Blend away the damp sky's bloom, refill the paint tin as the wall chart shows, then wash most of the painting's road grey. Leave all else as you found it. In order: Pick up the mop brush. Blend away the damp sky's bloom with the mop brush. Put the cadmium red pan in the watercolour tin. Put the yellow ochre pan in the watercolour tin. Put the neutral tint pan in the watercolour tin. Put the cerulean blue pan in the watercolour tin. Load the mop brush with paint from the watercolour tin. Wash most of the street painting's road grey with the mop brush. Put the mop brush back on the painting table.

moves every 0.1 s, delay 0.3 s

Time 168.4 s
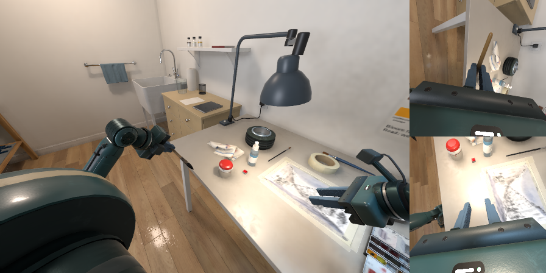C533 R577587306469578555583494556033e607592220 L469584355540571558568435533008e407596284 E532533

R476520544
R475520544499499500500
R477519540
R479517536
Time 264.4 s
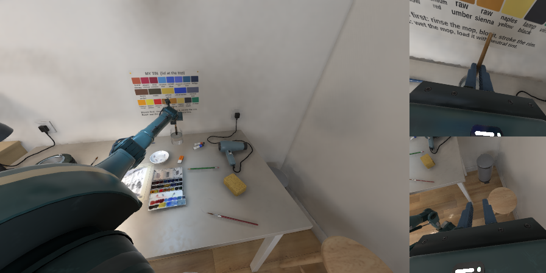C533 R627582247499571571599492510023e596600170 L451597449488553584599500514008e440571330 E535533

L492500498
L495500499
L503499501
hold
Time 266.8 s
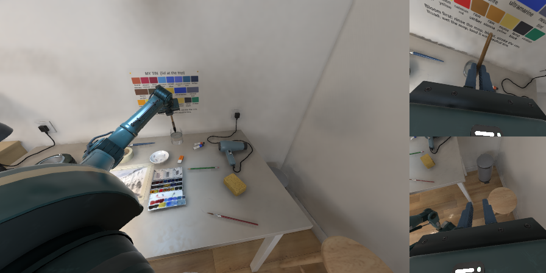C533 R627581247499571571599492510023e596600170 L451578427489567574596487526008e423568325 E535533

L500525455491495492500
L500526455491494491500
L500526454491493491500
L500526453492494491500
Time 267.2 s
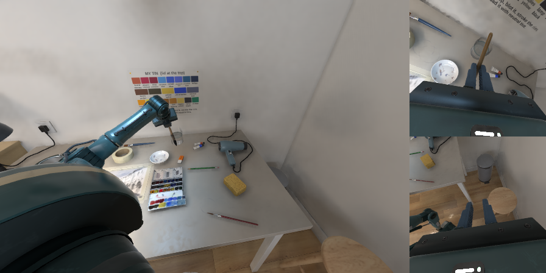C533 R627581247499571571599492510023e596600170 L452588407492576564591480535008e411570317 E535533

L500525453492494492500
L501523454491494492500
L501519459492495493500
L500514470494496495500
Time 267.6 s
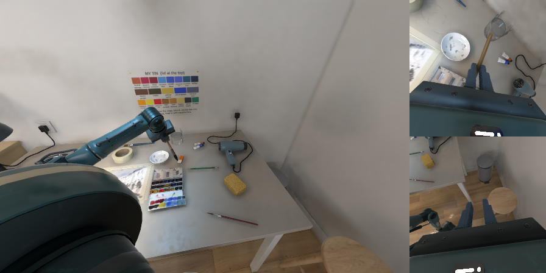C533 R627581247499571571599492510023e596600170 L453599387498584554585473545008e401570306 E535533

L500510481497497497500
L500505491
L500502497499499499500
hold
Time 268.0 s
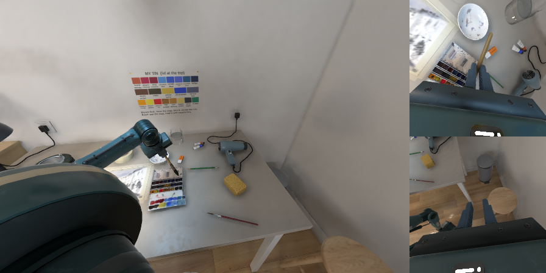C533 R627581247499571571599492510023e596600170 L454607370503589545579470554008e398578296 E535533

hold
hold
L501506501
L501514501
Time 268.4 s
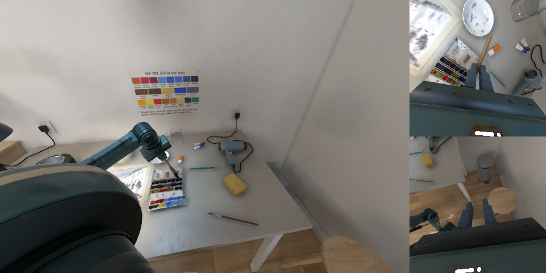C533 R627581247499571571599492510023e596600170 L454608368504590543578470555008e398580294 E535533

L501520501
L501522501
L498516500
L495507499
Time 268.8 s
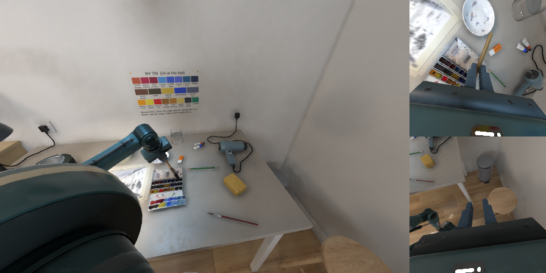C533 R627581247499571571599492510023e596600170 L454611368504590543578470555008e399580294 E535533

L495503499
L497502499
L501502500
L504501500
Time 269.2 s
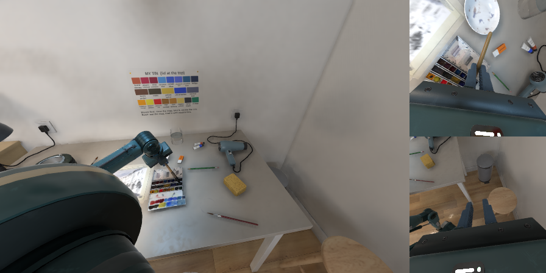C533 R627582247499571571599492510023e596600170 L453617368505590544577469556008e399583291 E535533

L503501500500501501500
hold
L497501499
L495501499
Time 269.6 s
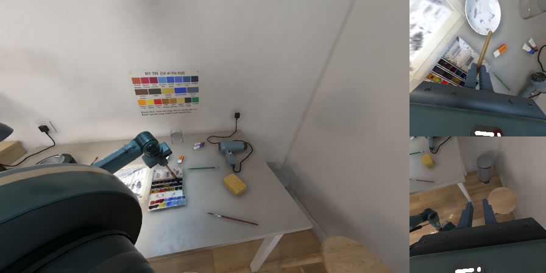C533 R627581247499571571599492510023e596600170 L453618368504590543577469556008e399583292 E535533

L497501500
L501501501
L504500501
L505500501
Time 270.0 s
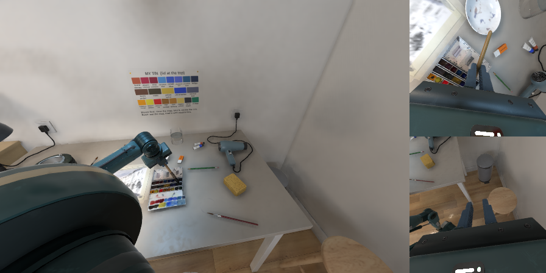C533 R627582247499571571599492510023e596600170 L453618368505590543578469555008e399583291 E535533

L501501500
L496501500
L495501500
hold
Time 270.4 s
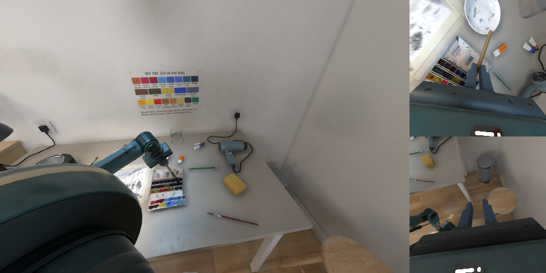C533 R627581247499571571599492510023e596600170 L454618368504590543578470555008e399583292 E535533

L501500500e499496503
L504500501
hold
L500501500
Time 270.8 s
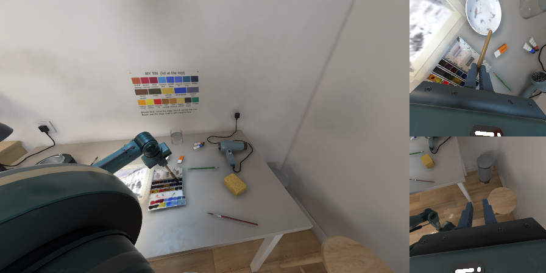C533 R627581247499571571599492510023e596600170 L453618368505590543578469555008e399583291 E535533

L497501499
L495501499
L498500500
L502500501
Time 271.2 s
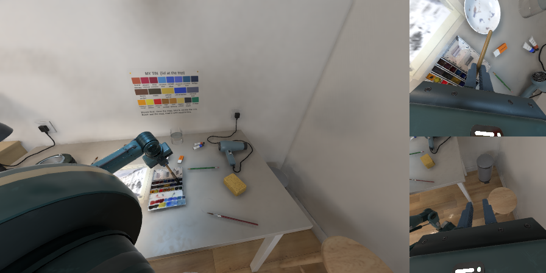C533 R627581247499571571599492510023e596600170 L454618368505590543578470555008e399582292 E535533

L504500501
L504501501
L500501500
L496501500
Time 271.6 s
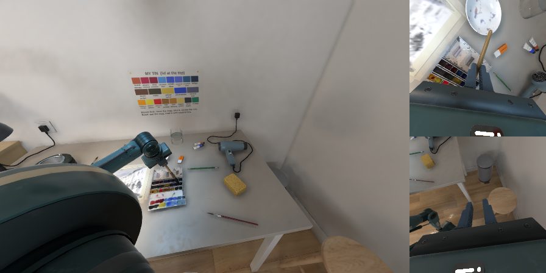C533 R627581247499571571599492510023e596600170 L453618368504590543578470555008e398582291 E535533

L494501499
L494500499
hold
hold
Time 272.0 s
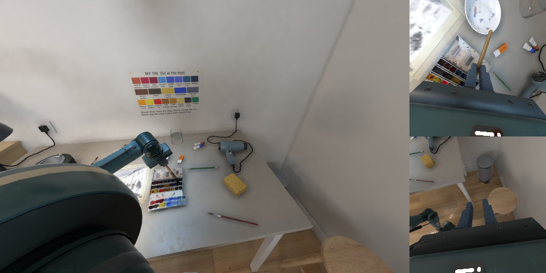C533 R627581247499571571599492510023e596600170 L453618368505590543578469555008e399582291 E535533

hold
L500497500
L500492500
L500485500
